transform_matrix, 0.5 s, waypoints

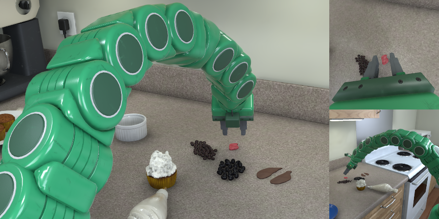R 898 119 970, 51 29 -81, 48 -88 -1, 33. Camera -178 -523 1517, 73 58 -36, 60 -80 -8
matrix: 0.717 0.476 0.508 0.898 0.381 -0.879 0.286 0.119 0.583 -0.012 -0.812 0.970; gripper: 0.033

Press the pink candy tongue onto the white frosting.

matrix: 0.703 0.482 0.523 0.900 0.387 -0.876 0.287 0.121 0.596 0.001 -0.803 0.962
